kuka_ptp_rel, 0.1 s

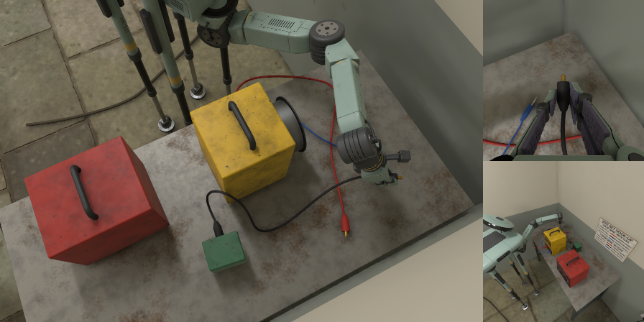R joints -18 105 80 70 114 102 -83, 906 -104 139, 45 34 -83, 60 -80 0, 22. Torso joints 566. Base. Camera 798 -577 1082, -23 26 -94, 78 62 -1

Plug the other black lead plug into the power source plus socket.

PTP_REL {A1 0.02, A2 1.15, A3 -1.32, A4 0.73, A5 -1.20, A6 -0.27, A7 2.70}
GRIP(0.0)
